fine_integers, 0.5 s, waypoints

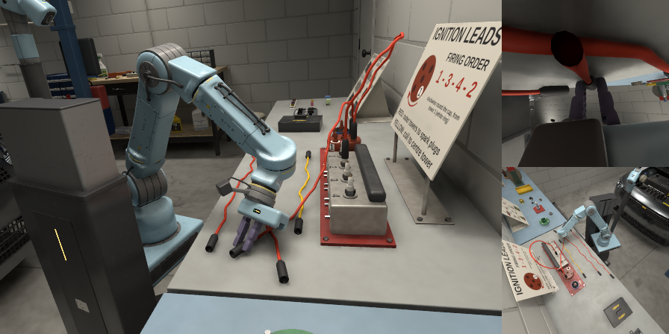R -113 -440 17, -65 18 -74, -26 -97 -1, 15. Base. Camera -602 -761 409, 81 46 -37, 46 -88 -9
-11296,-43982,1670,-28131,3678,10862,1523,0,0,0

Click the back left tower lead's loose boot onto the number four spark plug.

-8267,-46132,9469,-30455,10047,5681,0,-18,-7,1
